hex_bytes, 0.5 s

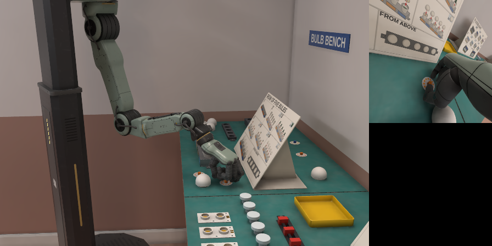R 145 587 1249, 4 100 -3, 83 -5 -56, 10, tips 22 36 129, 23 77 130, 8 52 90, -13 48 80. Base. Camera 593, 0 28 96, 100 2 0

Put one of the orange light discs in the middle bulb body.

7FA7FA84F800800800ED47FF81D7FD8027E47FF800800800800800800800800800
